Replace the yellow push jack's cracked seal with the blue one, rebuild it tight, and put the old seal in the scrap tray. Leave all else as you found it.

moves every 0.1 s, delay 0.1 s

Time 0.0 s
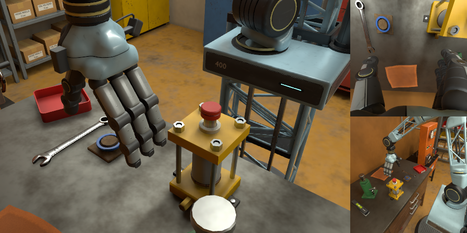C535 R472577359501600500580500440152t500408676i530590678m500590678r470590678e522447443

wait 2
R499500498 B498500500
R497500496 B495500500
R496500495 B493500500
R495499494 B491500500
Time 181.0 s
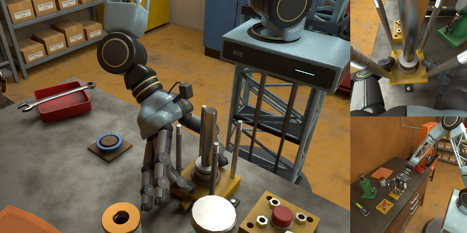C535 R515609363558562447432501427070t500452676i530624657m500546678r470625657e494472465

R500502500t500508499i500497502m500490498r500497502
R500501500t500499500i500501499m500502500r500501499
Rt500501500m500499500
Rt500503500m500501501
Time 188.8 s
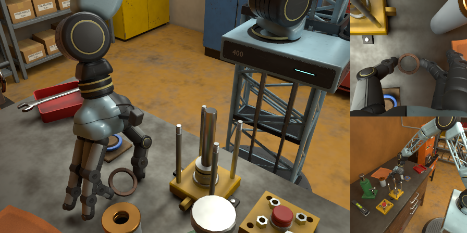C535 R475615363521593471432493427054t500461675i530600674m500538678r470604673e507468450

Rt500499500m500501500r500499500
Rr500498501
Rt500498500
Rm500500499r500497502
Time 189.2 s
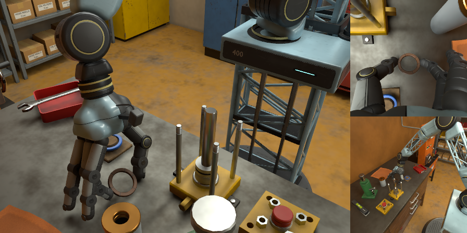C535 R475615363521593471432493427056t500461675i530600674m500540679r470604673e507468450

Rt500495501i500503498m500503500r500500501
Rt500490501i500510494m500507500r500509494
Rt500487501i500516490m500507500r500515489
Rt500486501i500517488m500504500r500511492
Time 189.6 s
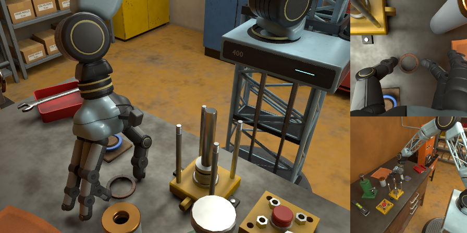C535 R475615362521593471432493427062t500459675i530606670m500544678r470607671e507468450

Rt500487501i500513491r500515488
R501503501t500489501i500509493
Rt500490501i500505496
Ri500502498r500508493
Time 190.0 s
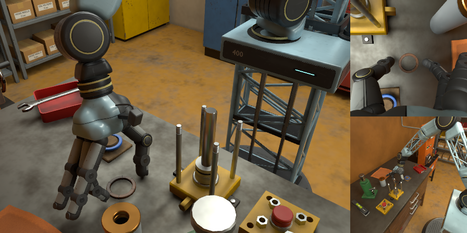C535 R475614363521593471432493427073t500450675i530623659m500547678r470619662e507468450

Rt500493501i500503497r500505496
Rr500504496
R501502500t500495501i500504496r500501499
R502495500t500496501r500501499
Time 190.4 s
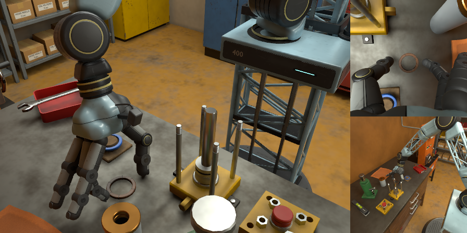C535 R475614363521593471432493427075t500448676i530622660m500547678r470624658e507468450

R501487501499500500500t500495501m500502500
R498483507497500497500t500499500
R493486515494500493500t500503500
R486492527492499489500t500505499e480503530
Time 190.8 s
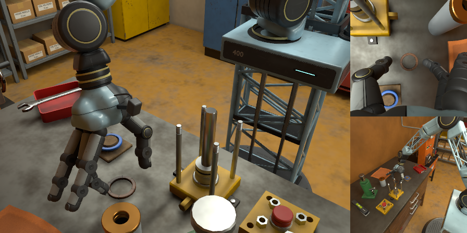C535 R475610364523592469432493427080t500445677i530622660m500548678r470625657e508466453

R482494538490499486500e478507530
R479495546488499484500e477509527
R477495550487499483500e474513527
R479495545487499484500e471517528
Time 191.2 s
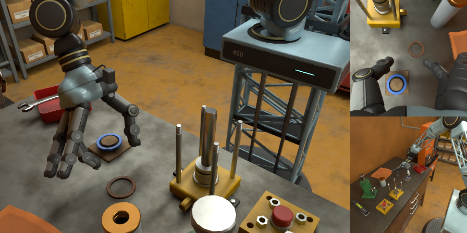C535 R468607379540581457432495427076t500449676i530622660m500548678r470625657e500468464

R483497537489499486500e471519529
R489498526492499488500
R492499516495499491500
R497499508497500494500
